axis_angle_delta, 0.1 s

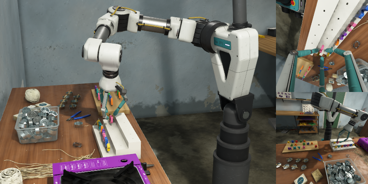R 523 -137 99, -6 -37 -93, 98 -17 0, 29, tips 0 -22 199, 18 10 199, -18 10 199. Base. Camera 894 1190 647, -33 -89 -31, -94 35 0

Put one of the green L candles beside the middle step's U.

position: -1.0 -2.5 2.9; rotation: 0.00 0.10 -0.99 6.1; gripper: 2.9; thumb: 0.0 0.0 0.0; index: 0.0 0.0 0.0; middle: 0.0 0.0 -0.1
